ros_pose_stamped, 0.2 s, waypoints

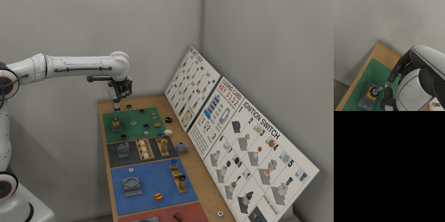R 620 8 106, 1 2 -100, 63 78 3, 2, tips 24 49 154, 26 83 156, 9 62 97, -14 58 86, -31 57 78. Base. Camera -207 -997 800, 66 57 -49, 64 -76 -1
pose: {position: {x: 0.6197, y: 0.0076, z: 0.1057}, orientation: {x: 0.333, y: 0.943, z: 0.013, w: 0.003}}
gripper: {position: 0.0024}
thumb: {thumb_x: 0.0243, thumb_y: 0.0489, thumb_z: 0.1545}
index: {index_x: 0.0258, index_y: 0.0831, index_z: 0.1563}
middle: {middle_x: 0.0092, middle_y: 0.0620, middle_z: 0.0970}
ring: {ring_x: -0.0138, ring_y: 0.0580, ring_z: 0.0861}
little: {little_x: -0.0307, little_y: 0.0570, little_z: 0.0782}
base: {forward: 0.0000, left: 0.0000, turn_left: 0.000}

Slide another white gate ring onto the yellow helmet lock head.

pose: {position: {x: 0.6180, y: 0.0075, z: 0.1043}, orientation: {x: 0.340, y: 0.940, z: 0.015, w: 0.006}}
gripper: {position: 0.0005}
thumb: {thumb_x: 0.0248, thumb_y: 0.0508, thumb_z: 0.1539}
index: {index_x: 0.0260, index_y: 0.0816, index_z: 0.1557}
middle: {middle_x: 0.0091, middle_y: 0.0620, middle_z: 0.0969}
ring: {ring_x: -0.0139, ring_y: 0.0582, ring_z: 0.0857}
little: {little_x: -0.0298, little_y: 0.0568, little_z: 0.0786}
base: {forward: -0.0001, left: 0.0000, turn_left: 0.000}
